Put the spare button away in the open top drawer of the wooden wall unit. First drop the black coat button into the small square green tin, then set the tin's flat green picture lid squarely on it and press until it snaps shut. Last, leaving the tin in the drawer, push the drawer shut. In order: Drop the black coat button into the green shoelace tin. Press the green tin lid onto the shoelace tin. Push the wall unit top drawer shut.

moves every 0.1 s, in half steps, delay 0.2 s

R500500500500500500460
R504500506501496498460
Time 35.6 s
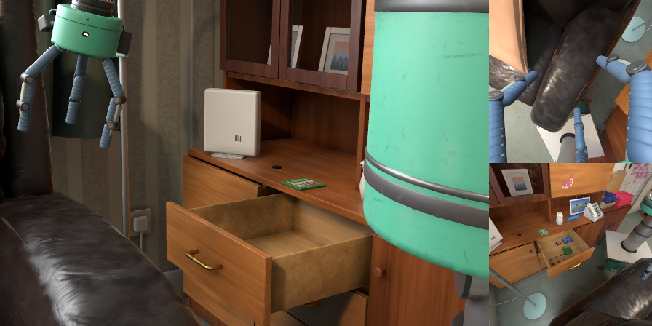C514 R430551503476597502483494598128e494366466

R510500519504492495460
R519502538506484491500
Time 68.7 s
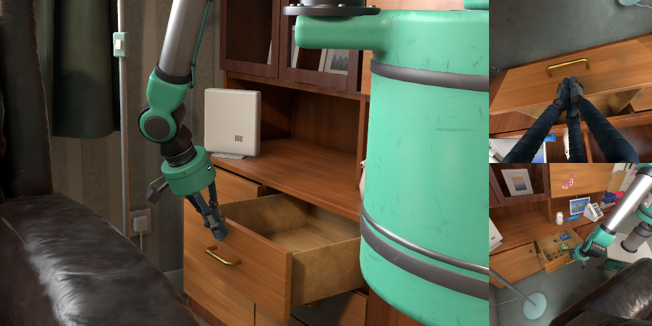C514 R492619579539589525416523549002e501443508

R582500554508500490500
R580500553508500490500
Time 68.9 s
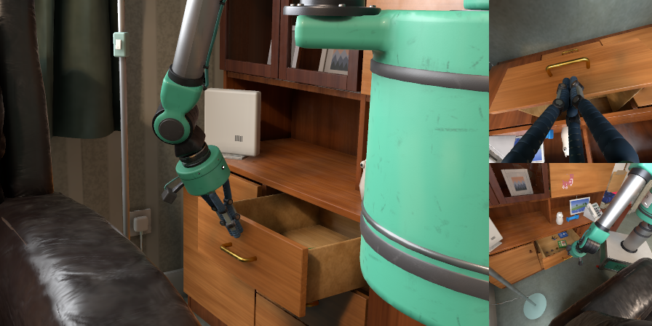C514 R500619584542587527417525549002e505445510

R580500553508500490500e536518529
R578500552509500488500e533518530
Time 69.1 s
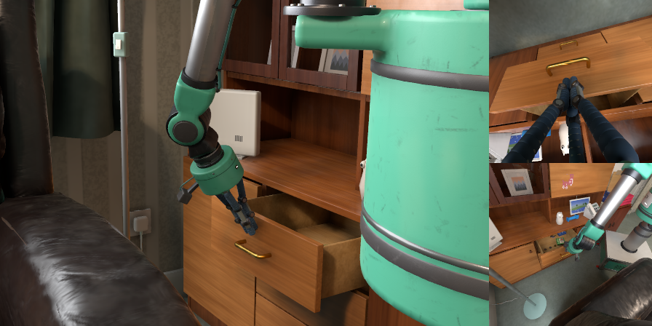C514 R511620590545584529418527550002e511448514

R574500551509500488500
R567500544506500490500
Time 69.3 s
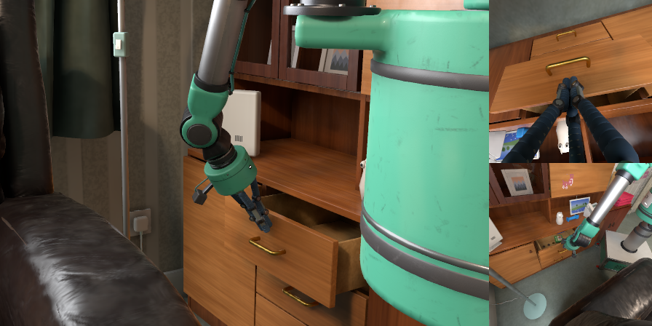C514 R519620596548582531419529551002e515449517

R550498532
R534498522503500497500
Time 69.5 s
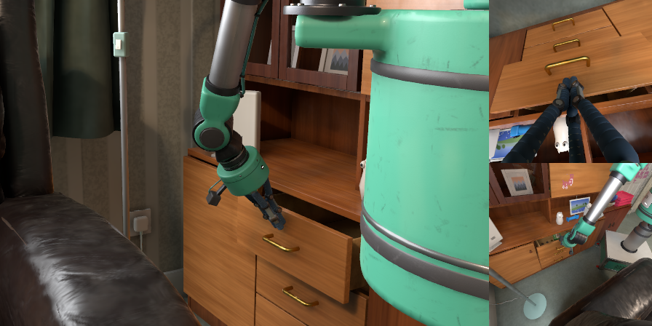C514 R526620601552579533420531552002e518451519

R524498516
R519500512
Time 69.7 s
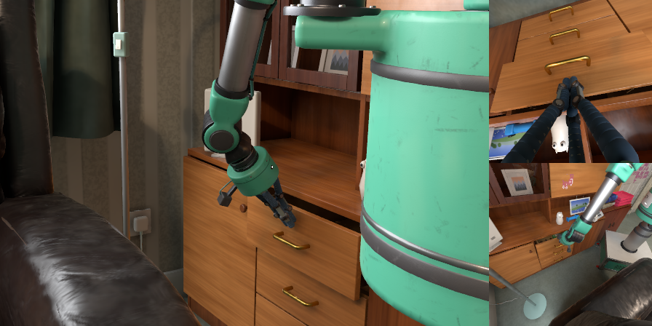C514 R530620603553578534420531552002e520452520

R517498511
R512498507
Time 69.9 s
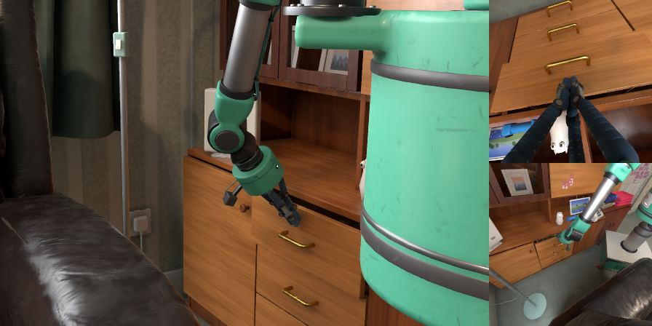C514 R533620605553577535421531552002e522453521

R509500506
hold
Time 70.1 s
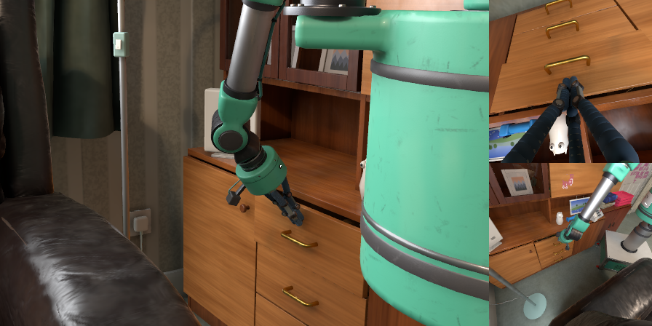C514 R534620606553578535420531552002e522453521

R504500501
R504500501
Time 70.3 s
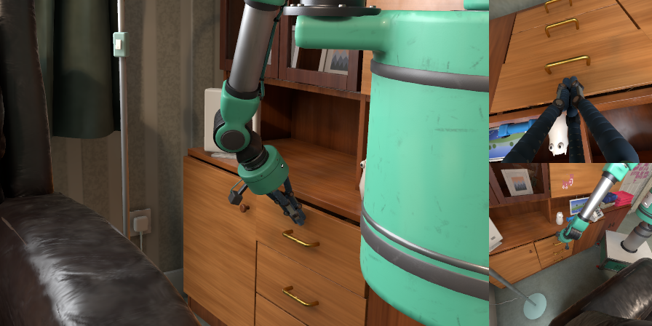C514 R535620607553577534421531552002e523453521

hold
R503500503
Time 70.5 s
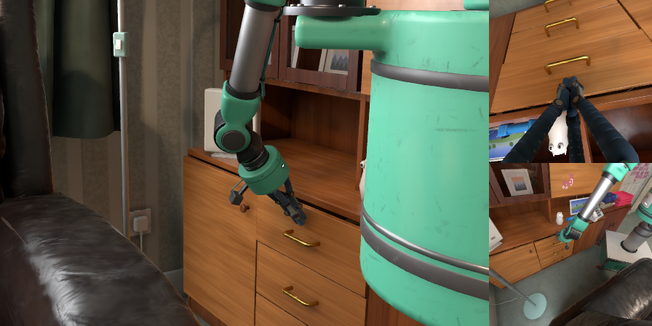C514 R535620607553577535421531552002e523453521

hold
R503500503
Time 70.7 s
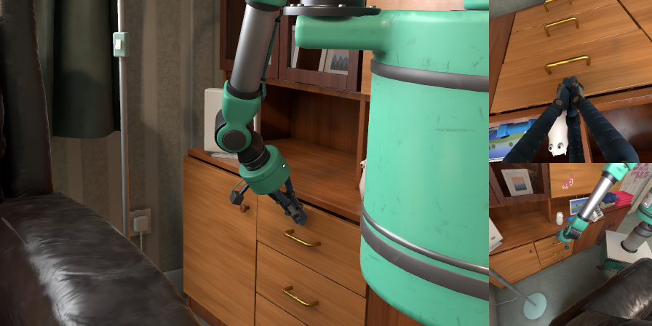C514 R536620607553577535421531552002e523453522

R503498503
R505498504
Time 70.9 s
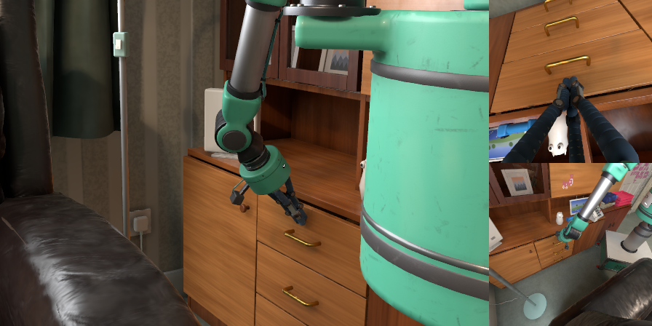C514 R536620607553577534421531552002e523453522

hold
R503498503
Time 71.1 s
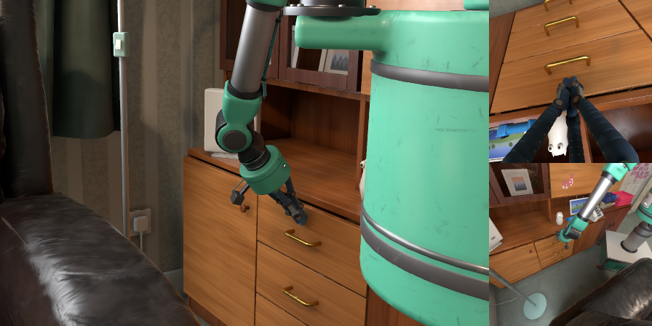C514 R536620607553577534421531552002e524453522

hold
hold
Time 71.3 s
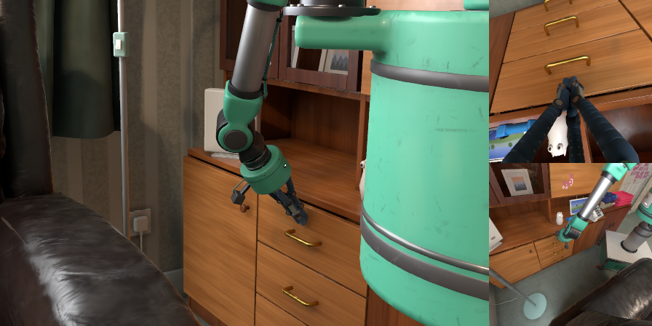C514 R537620607553578534421531552002e524453522

R490492494500500500540
R472482483500500500540
R449466467500500500540
R438452456501500498540
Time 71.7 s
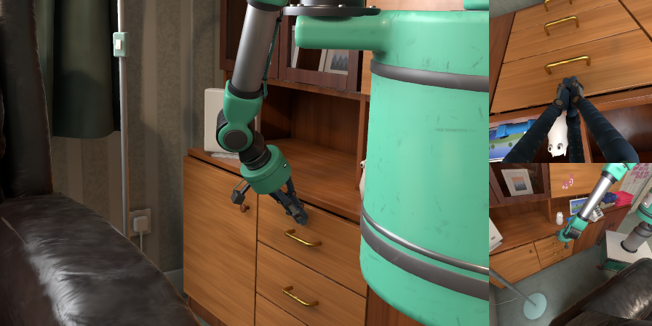C514 R536619607553578534421531552002e524452522

R437428458501500498540
R443412460498500499540
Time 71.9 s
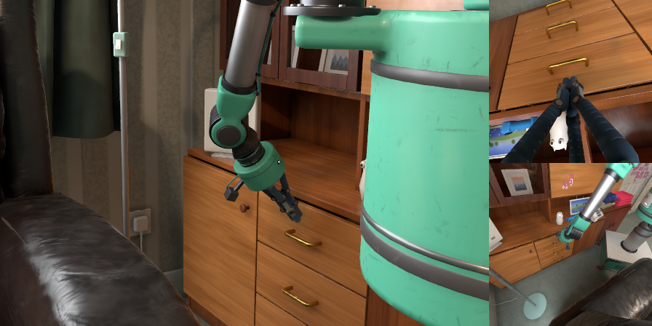C514 R530615603553578535420531552005e518446518

R449406467497500501540
R456412470498502499540
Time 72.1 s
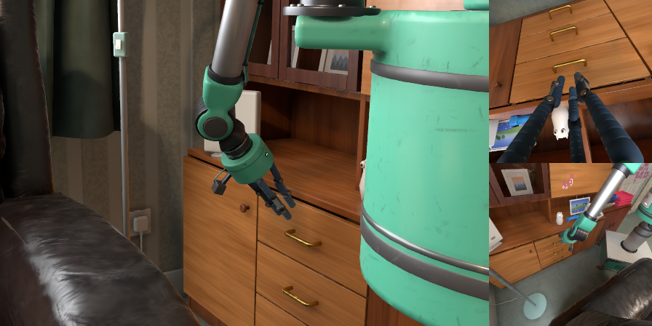C514 R523608599553577535420531552051e514438514

R468432479498502499540
R478452485498502499538
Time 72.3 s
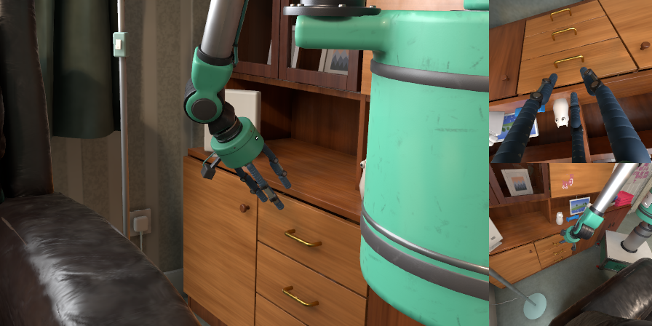C514 R519600596552577535420531551065e513433513

R490478492
hold
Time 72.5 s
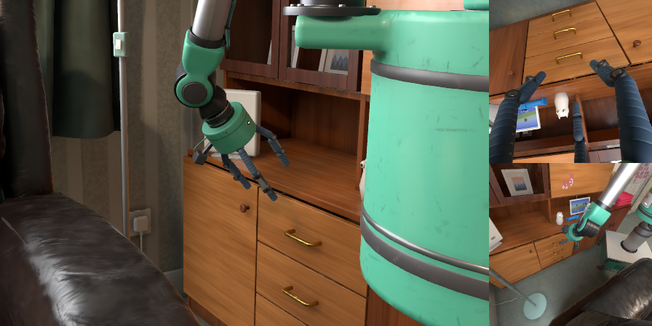C514 R515593594553577535420531552105e511427510

hold
R500498500
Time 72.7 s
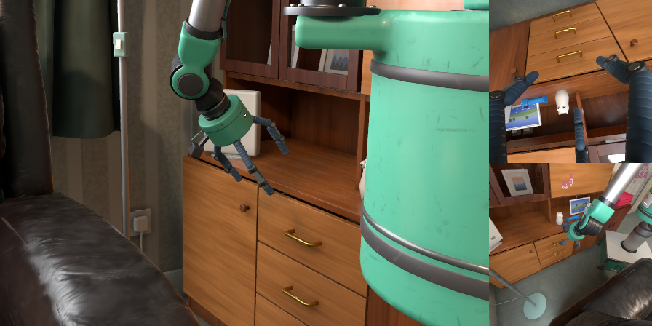C514 R514590593553578535420531552127e511425509

hold
hold
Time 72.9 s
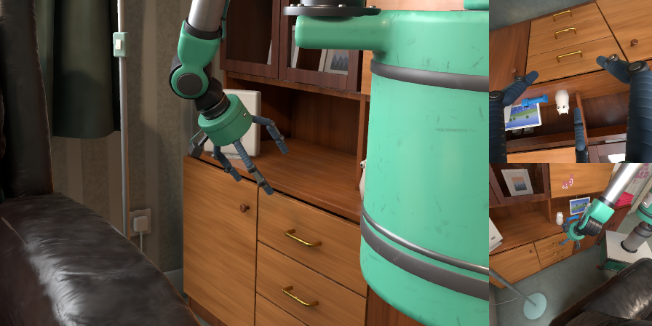C514 R514590593553578534420531552128e511425509

R500498500
hold
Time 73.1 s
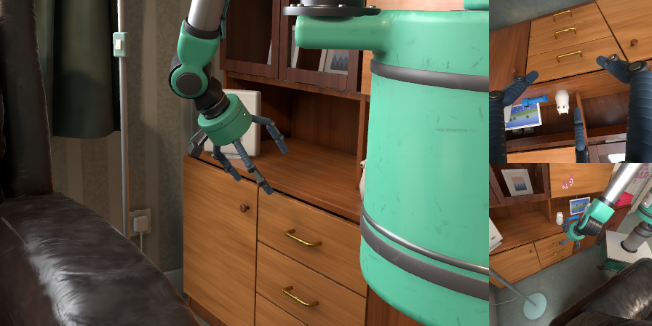C514 R514590593553578534421531552127e511425509

hold
hold
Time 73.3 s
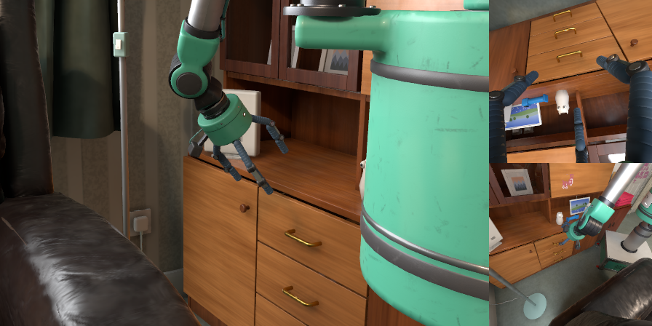C514 R514590593553578534421531552127e511425509

hold
hold
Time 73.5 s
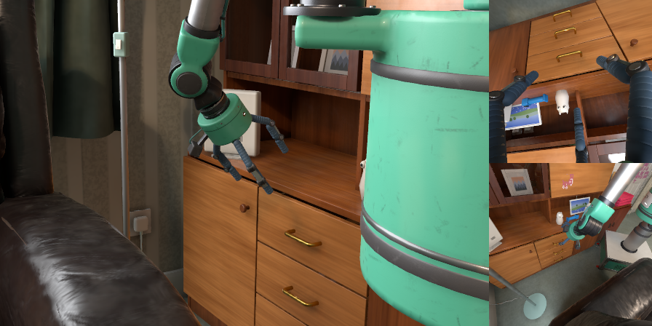C514 R514590593553578534421531552127e511424509

hold
hold
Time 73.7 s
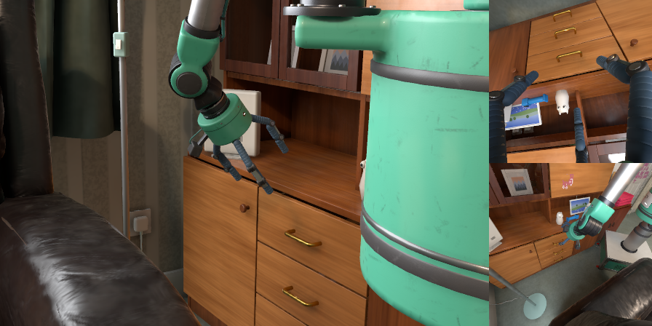C514 R514590593553578534421531552127e511424509

done
